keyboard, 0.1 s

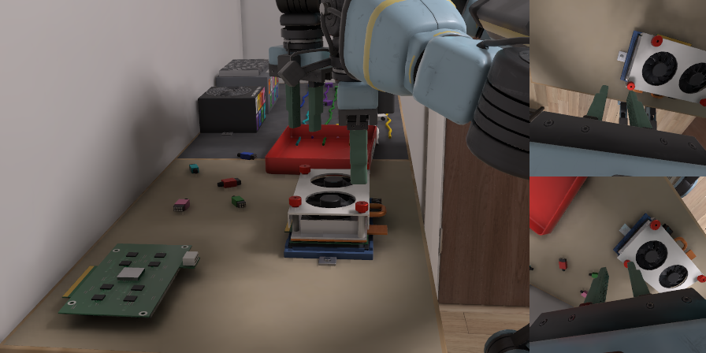R 55 265 1102, 0 100 0, 72 0 -69, 33. L 113 274 862, 2 100 0, 13 -1 99, 33. Base. Camera 409, -1 31 95, 100 4 0

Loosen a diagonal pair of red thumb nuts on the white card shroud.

R> a1 f4 s5 e12 L> d1 f3 w4 e4
